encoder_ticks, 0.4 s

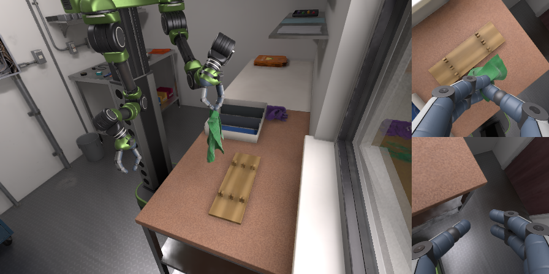R joints 61 -22 133 34 -108 41, 298 -450 139, 39 -42 -82, -25 -91 35, 26, tips 0 -22 145, 12 21 147, -12 21 147. L joints -31 44 90 45 -110 106, 581 -169 375, 25 -19 -95, -55 -84 2, 0, tips 0 11 142, 12 4 144, -12 -1 145. Torso joints 680. Base. Camera 996 -829 768, -48 67 -57, 84 54 -6
2739,1797,3562,2431,821,2512,26,0,-22,145,12,21,147,-12,21,147,1698,2546,3072,2563,800,3255,0,0,11,142,12,4,144,-12,-1,145,680,0,0,2048

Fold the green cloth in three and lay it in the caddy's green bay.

2739,1797,3562,2432,821,2512,26,0,-22,145,12,21,147,-12,21,147,1586,2651,2856,2543,819,3234,0,0,-14,127,12,22,131,-12,22,132,680,0,0,2048
